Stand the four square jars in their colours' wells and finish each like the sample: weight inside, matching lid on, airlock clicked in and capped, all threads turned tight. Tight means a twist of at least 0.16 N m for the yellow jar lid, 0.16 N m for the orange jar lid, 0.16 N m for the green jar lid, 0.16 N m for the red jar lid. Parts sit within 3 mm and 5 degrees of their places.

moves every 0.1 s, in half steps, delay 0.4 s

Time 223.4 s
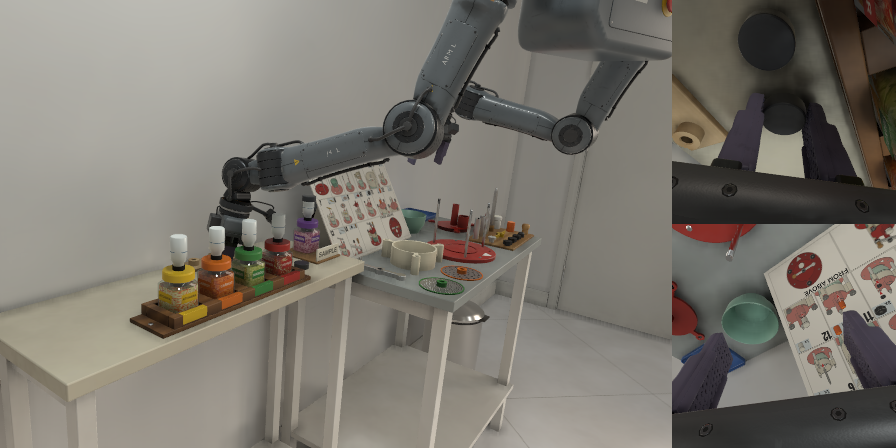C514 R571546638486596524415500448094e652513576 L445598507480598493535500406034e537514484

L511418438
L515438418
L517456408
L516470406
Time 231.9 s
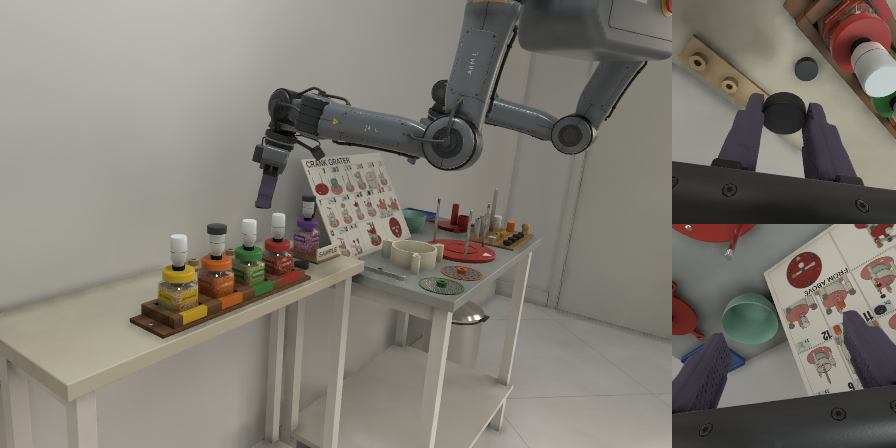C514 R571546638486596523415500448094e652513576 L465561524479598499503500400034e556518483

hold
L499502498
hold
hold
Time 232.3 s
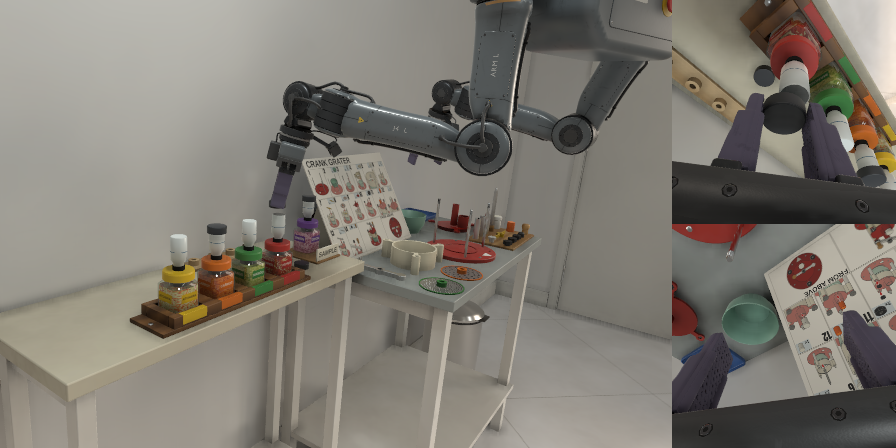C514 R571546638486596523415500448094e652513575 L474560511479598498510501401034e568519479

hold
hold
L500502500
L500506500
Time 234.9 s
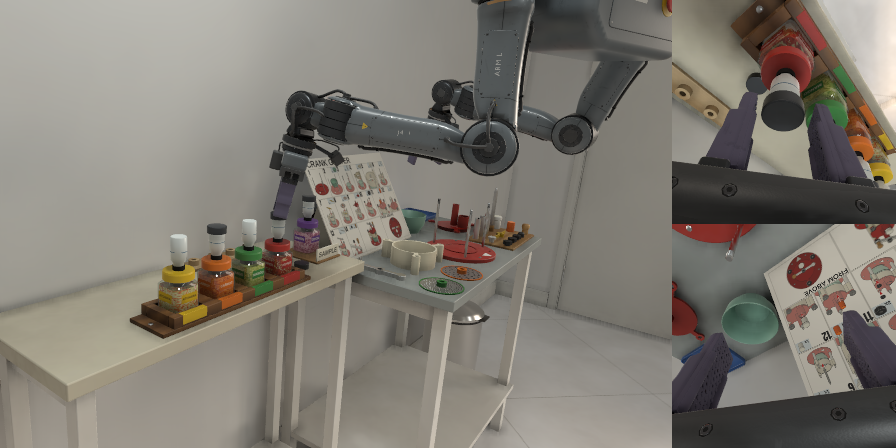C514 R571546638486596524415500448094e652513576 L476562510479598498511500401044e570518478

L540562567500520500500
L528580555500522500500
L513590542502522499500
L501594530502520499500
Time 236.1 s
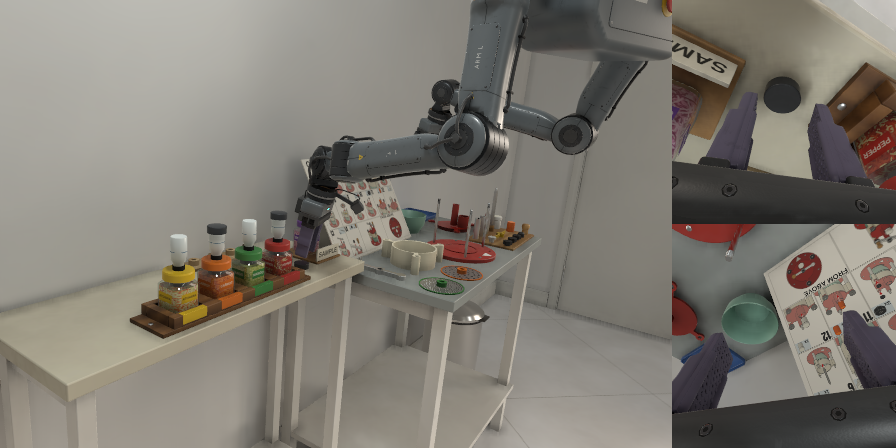C514 R571546638486596524415500448094e652513576 L488593535480598505472499404044e560517469

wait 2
L496516500500500500497
L492530502
L493528503
L496522502
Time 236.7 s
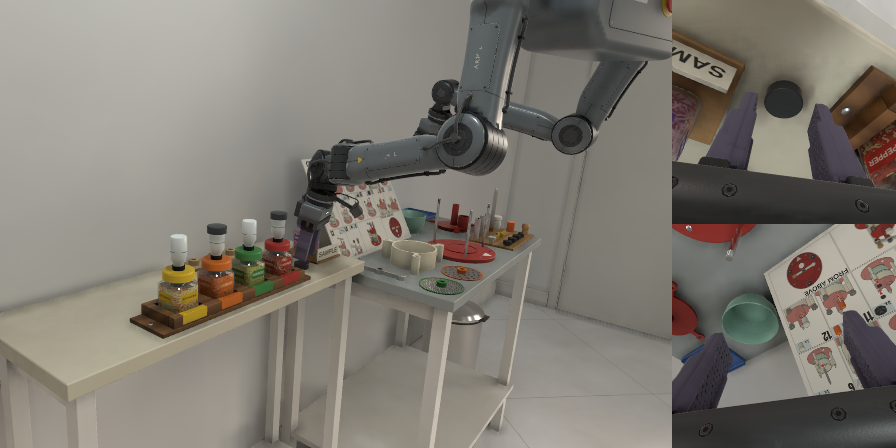C514 R571546638486596524415500448094e652513576 L488594536480598506471500404044e559517469

L498512501
hold
hold
L500500500
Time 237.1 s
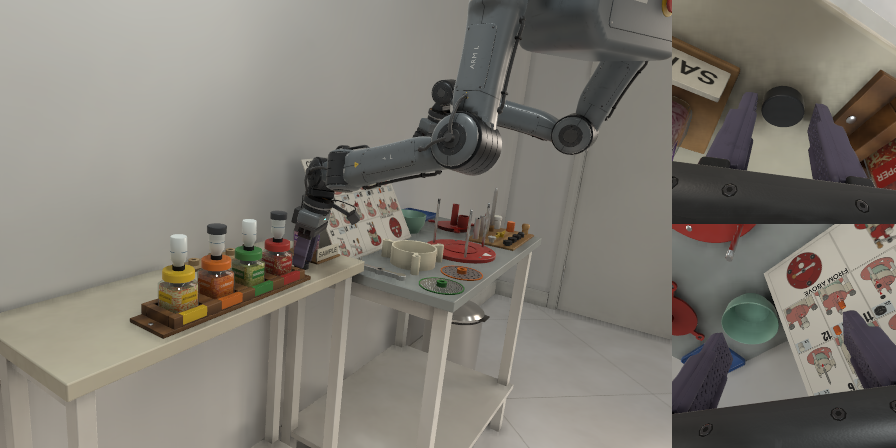C514 R571546638486596524415500448094e652513576 L487598536481598506471500404044e557517471

hold
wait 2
L500500500500500500460
hold
hold
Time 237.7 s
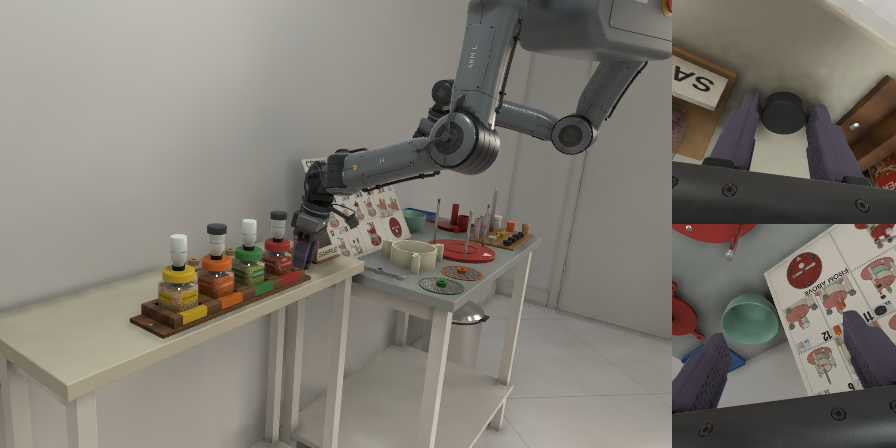C514 R571546638486596524415500448094e652513576 L487600536480598506471500404041e556517471

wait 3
L500496500
L500490500
L500470500500498500500
L499444498500492500500
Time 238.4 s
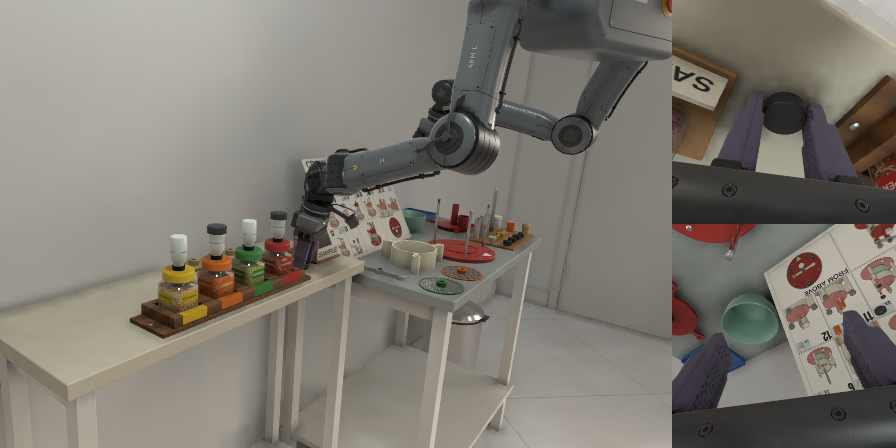C514 R571546638486596524415500448094e652513576 L487600536480598506471500404034e556517471

L497422495500488500500
L495410489499484498500
L490406483499482498500
L486406475500482500500
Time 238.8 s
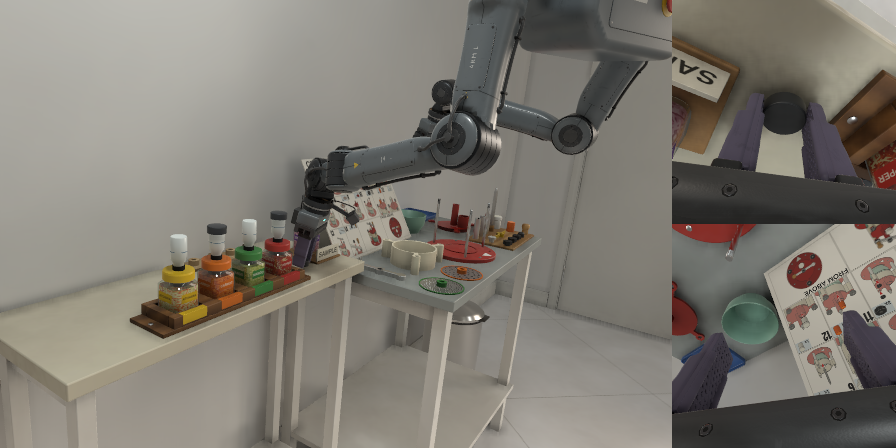C514 R571546638486596524415500448094e652513576 L487597536480598506472500404034e557517470

L481410465498482501500
L474416455497482499500
L466426445499482498500
L461438435500482500500
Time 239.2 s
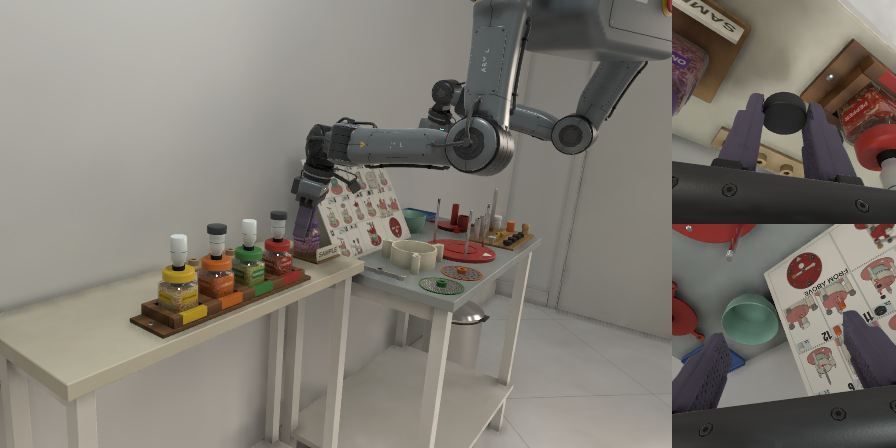C514 R571546638486596523415500448094e652513576 L485577534480598504483501401034e564518473

L456452425498482501500
L453462418498484501500
L452476416500484500500
L452490416500482500500
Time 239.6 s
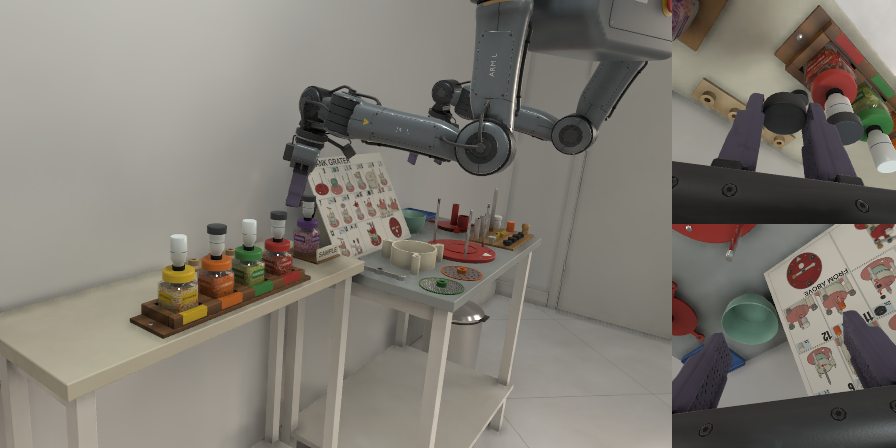C514 R571546638486596523415500448094e652513576 L480559524480598501496500400034e569519481

L456512424498482501500
L467538443498484501500
L479552465498488501500
L491550485499492503500
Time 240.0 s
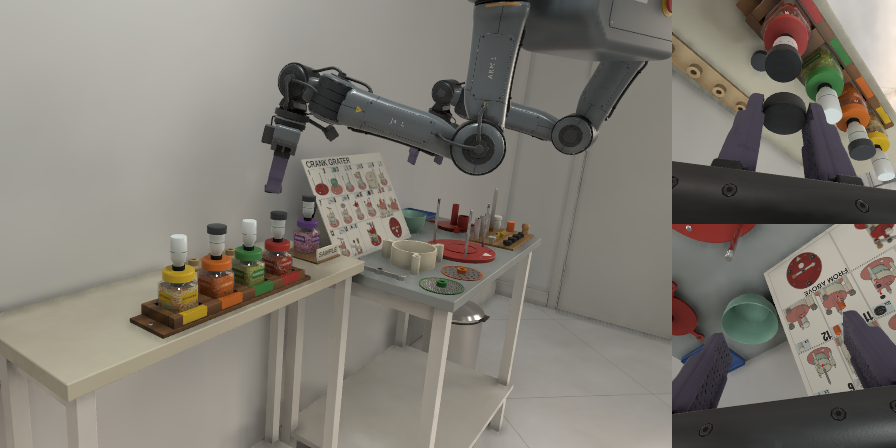C514 R571546638486596524415500448094e652513575 L470550506480598499509501400034e566519487

L497534495
L502516499
hold
hold
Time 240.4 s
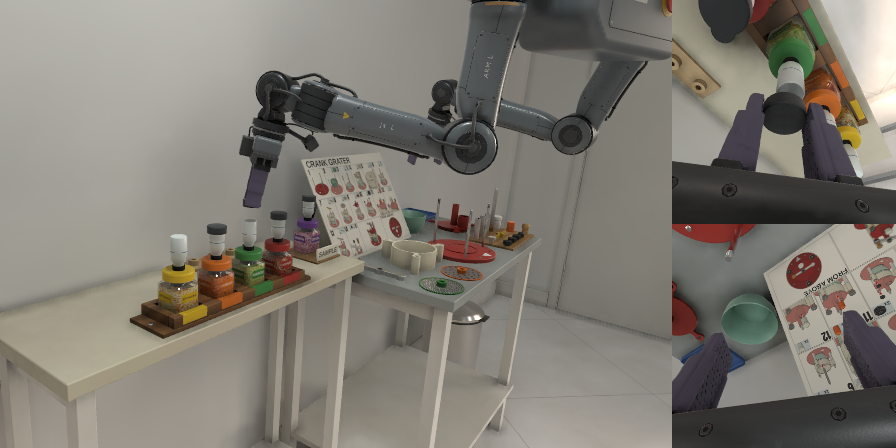C514 R571546638486596523415500448094e652513575 L462557493481598496521500402034e561519484

hold
hold
L500502500
L500504500
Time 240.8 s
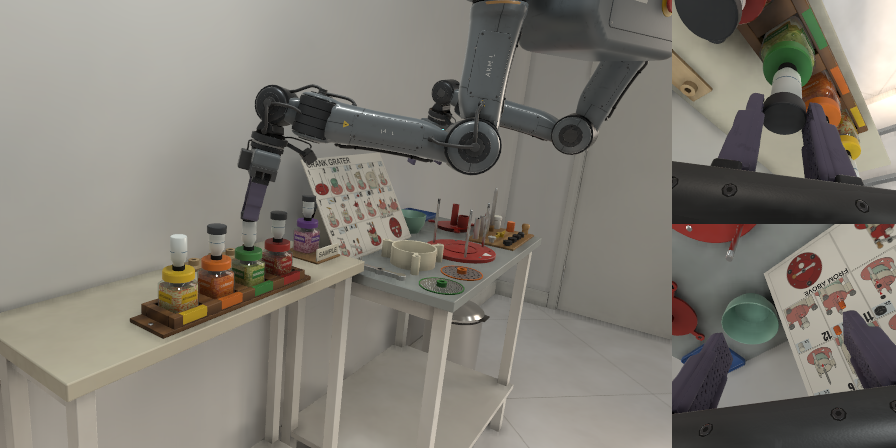C514 R571546638486596524415500448094e652513576 L462562492479598495523500403034e562519481

L499506498
L499508498
L500510500
L500512500
L500512500
hold
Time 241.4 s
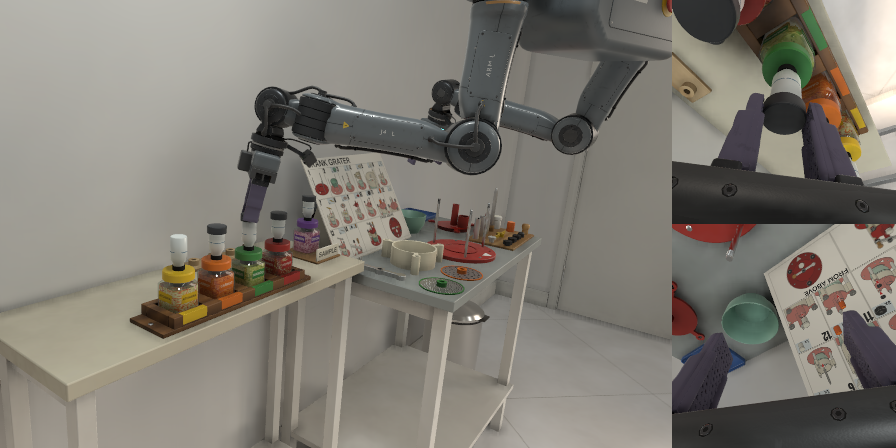C514 R571546638486596524415500448094e652513576 L462563492480598495523500403034e562519481

hold
L500502500500500500510
hold
hold
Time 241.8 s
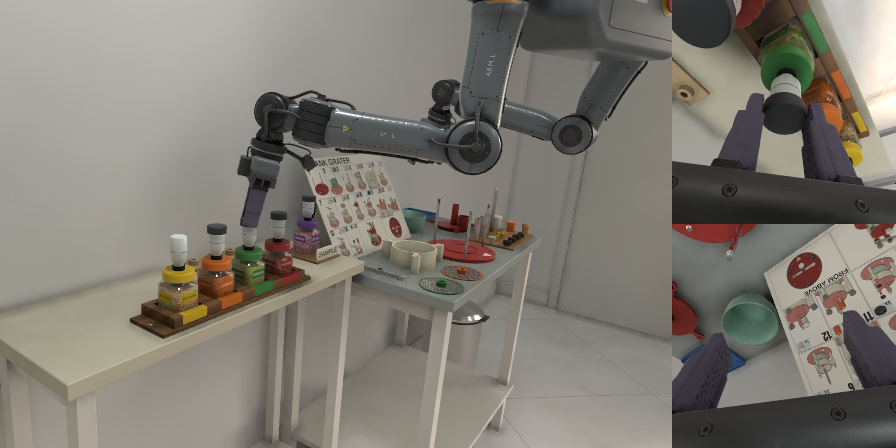C514 R571546638486596524415500448094e652513576 L462565492480598495523500403034e562519480

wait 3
L500498500
L503488501
L505476502500498500500
L511450504500490500500
L516422506500482500500
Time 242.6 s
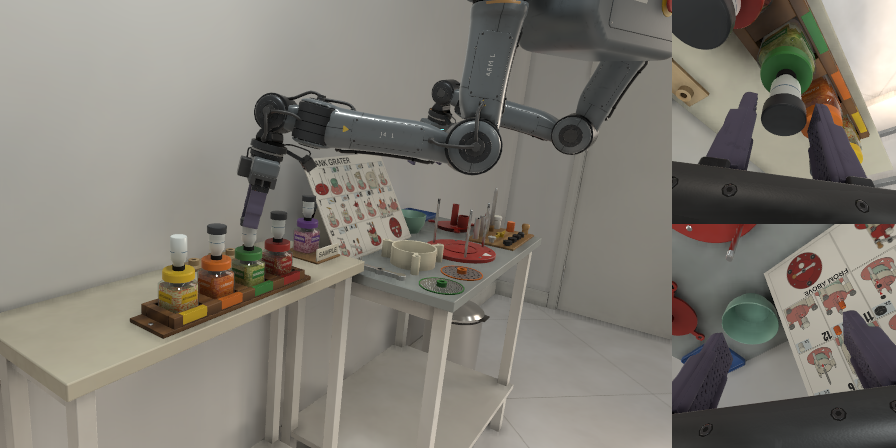C514 R571546638486596524415500448094e652513576 L462565492480598495523500403044e562519480

L518408514501478497500e491500513
L516408525501476497500e478500515
L509428549501474497500
L499462569501474497500
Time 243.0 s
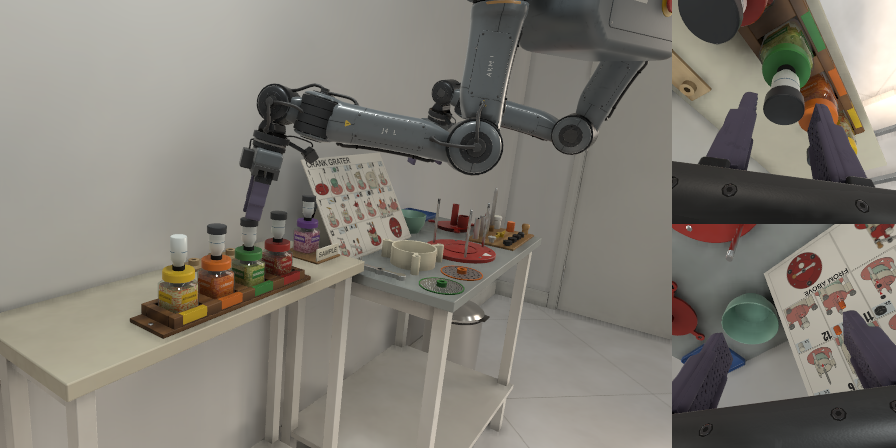C514 R571546638486596524415500448094e652513576 L463559493480598494526500403044e563519481

L488510574500472500500
L479554569500472500500
L479580558500474500500
L478588548500474500500
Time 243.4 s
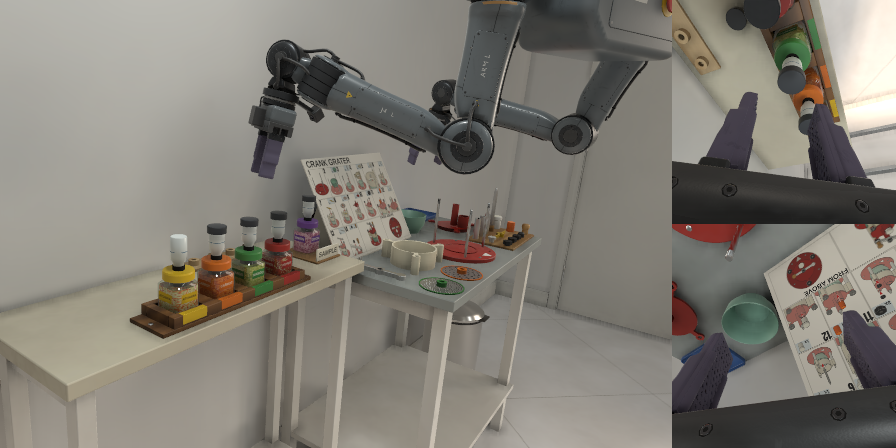C514 R571546638486596524415500448094e652513576 L467540499482598492543500410044e559519483

L479594536502474499500
L481598525503474501500
L483602515501474502500
L485602505501476502500
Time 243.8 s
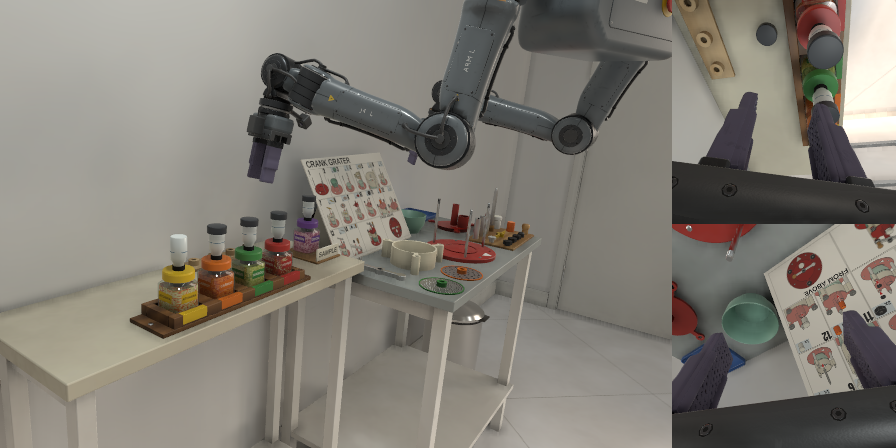C514 R571546638486596524415500448094e652513576 L463549514484598488561500421044e550517480

L486596498501476502500
L489590492499478503500
L491572491499484503500
L494554492501490502500
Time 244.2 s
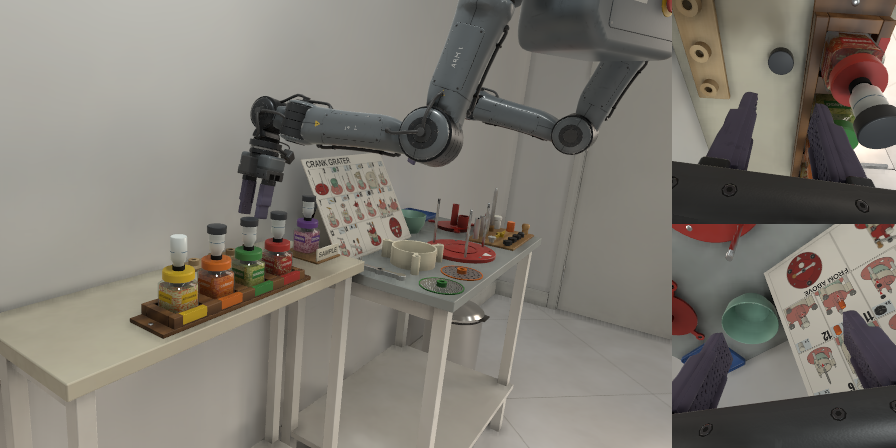C514 R571546638486596524415500448094e652513576 L459571520488598484576499435044e543516481

L497530495
hold
L500500500
hold
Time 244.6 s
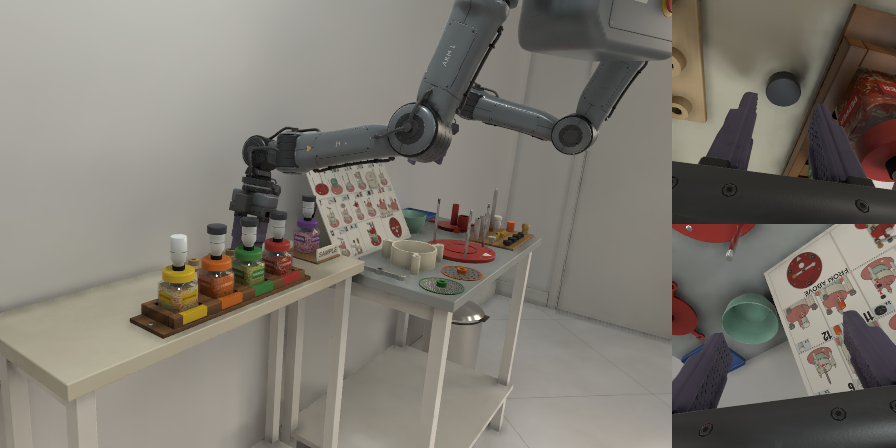C514 R571546638486596524415500448094e652513576 L457590518489598482585500448044e539515485

hold
L497516499500500500497
L496530495
L496530495
L496522497
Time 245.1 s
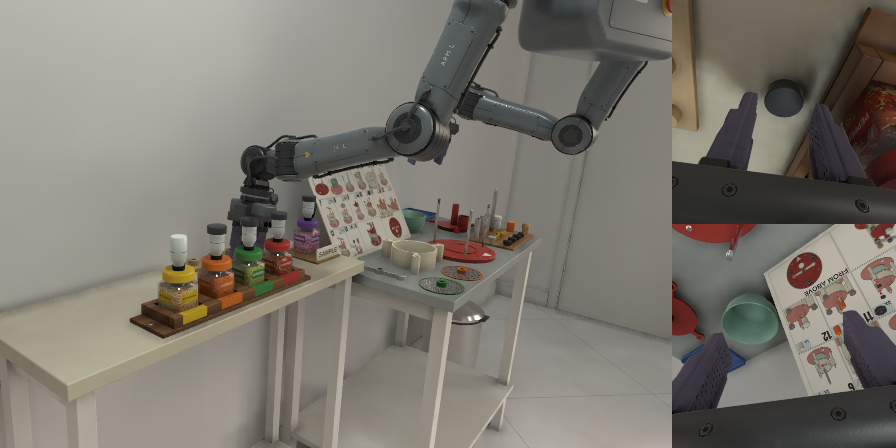C514 R571546638486596524415500448094e652513576 L456593518489598482586500449044e538515486

L499512498
hold
hold
hold
